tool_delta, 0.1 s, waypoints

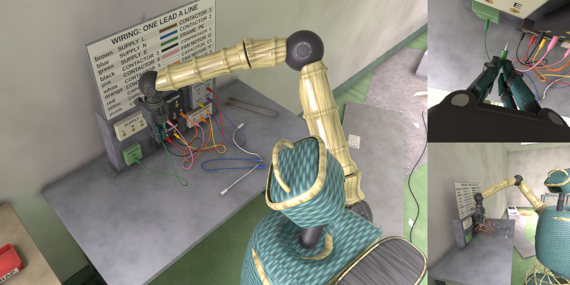R -207 967 982, -2 100 1, 74 1 67, 10. Base. Camera 1193, 0 72 70, 100 0 0

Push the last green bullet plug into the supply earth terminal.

R505499502500501499490 B500500500
